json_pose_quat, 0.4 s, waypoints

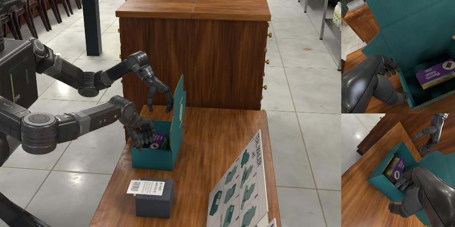R 521 -24 125, 28 0 -96, 1 100 0, 41, tips 15 19 125, 21 74 125, 4 75 125, -12 75 122, -28 77 109. L 540 253 140, -1 -31 -95, -100 4 0, 54, tips 15 -12 124, 21 -81 125, 4 -81 125, -13 -82 122, -27 -84 109. Base. Camera 827 -1425 929, -13 89 -43, 99 14 0
{"right": {"position": [0.521, -0.024, 0.125], "rotation": [0.143, 0.005, 0.990, -0.001], "gripper": 0.041, "thumb": [0.015, 0.019, 0.125], "index": [0.021, 0.074, 0.125], "middle": [0.004, 0.075, 0.125], "ring": [-0.012, 0.075, 0.122], "little": [-0.028, 0.077, 0.109]}, "left": {"position": [0.540, 0.253, 0.140], "rotation": [0.113, 0.684, -0.712, 0.108], "gripper": 0.054, "thumb": [0.015, -0.012, 0.124], "index": [0.021, -0.081, 0.125], "middle": [0.004, -0.081, 0.125], "ring": [-0.013, -0.082, 0.122], "little": [-0.027, -0.084, 0.109]}, "base": [0.000, 0.000, 0.000]}

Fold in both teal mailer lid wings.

{"right": {"position": [0.524, 0.016, 0.078], "rotation": [0.155, -0.008, 0.988, 0.001], "gripper": 0.024, "thumb": [0.016, 0.036, 0.121], "index": [0.021, 0.065, 0.124], "middle": [0.004, 0.070, 0.124], "ring": [-0.012, 0.068, 0.122], "little": [-0.028, 0.070, 0.109]}, "left": {"position": [0.560, 0.348, 0.170], "rotation": [0.214, 0.664, -0.686, 0.206], "gripper": 0.059, "thumb": [0.015, -0.009, 0.124], "index": [0.021, -0.084, 0.125], "middle": [0.004, -0.084, 0.125], "ring": [-0.013, -0.084, 0.122], "little": [-0.027, -0.087, 0.109]}}
